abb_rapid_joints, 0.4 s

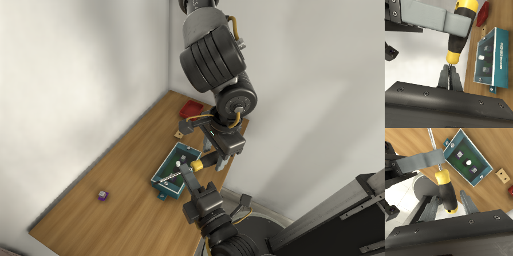R joints 60 29 -108 117 -72 -38 -24, 311 -196 901, 0 0 -100, 34 -94 0, 52. L joints 20 4 -83 57 14 29 -62, 390 -166 894, 34 -94 0, 0 0 -100, 5. Torso joints 944. Camera 450 83 1326, -17 -66 -73, -98 15 10
T_ROB_R: MoveAbsJ [59.7,29.3,-108.1,116.9,-71.8,-38.4,-24.1], vmax, fine, tool0;
T_ROB_R: g_MoveTo 52.3;
T_ROB_L: MoveAbsJ [20.1,3.7,-83.4,57.1,13.9,28.9,-62.4], vmax, fine, tool0;
T_ROB_L: g_MoveTo 4.8;
Set_torso [944.0];

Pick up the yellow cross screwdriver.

T_ROB_R: MoveAbsJ [61.3,28.9,-109.6,117.8,-71.3,-37.8,-22.8], vmax, fine, tool0;
T_ROB_R: g_MoveTo 68.3;
T_ROB_L: MoveAbsJ [19.2,3.4,-81.7,56.8,12.7,29.3,-59.0], vmax, fine, tool0;
T_ROB_L: g_MoveTo 0.0;
Set_torso [946.1];
